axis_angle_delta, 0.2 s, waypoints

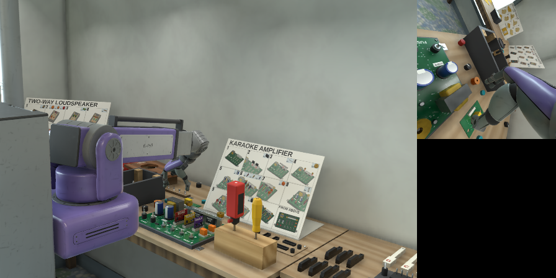R 605 264 104, 31 10 -95, -30 96 1, 77, tips 15 1 122, 24 94 122, 6 93 123, -9 31 79, -18 32 70. Base. Camera -558 -982 646, 72 67 -21, 69 -73 3

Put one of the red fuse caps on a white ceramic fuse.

position: 3.2 4.3 0.0; rotation: -0.03 0.15 -0.99 16.7; gripper: 5.9; thumb: 0.0 1.1 0.0; index: 0.0 -0.9 0.1; middle: 0.0 -1.1 0.0; ring: 0.0 -0.1 -0.1; little: 0.0 0.0 0.0
base: 0.0 0.0 0.0
